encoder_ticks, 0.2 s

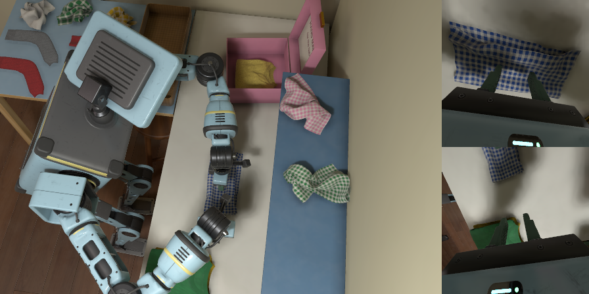R joints 119 52 -75 106 98 -95 -36, 501 -238 964, 0 17 -98, 100 0 0, 33. L joints 118 11 -101 91 87 -79 80, 485 -3 810, 1 1 -100, 0 -100 -1, 56. Torso joints 366. Base. Camera 578 -639 2399, -7 43 -90, 99 13 -1
3396,2642,1189,3250,3168,969,1641,33,3389,2175,901,3086,3037,1146,2962,56,366,0,0,2048

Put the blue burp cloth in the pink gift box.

3396,2642,1189,3250,3168,969,1641,33,3372,2168,893,3074,3022,1158,2964,56,366,0,0,2048
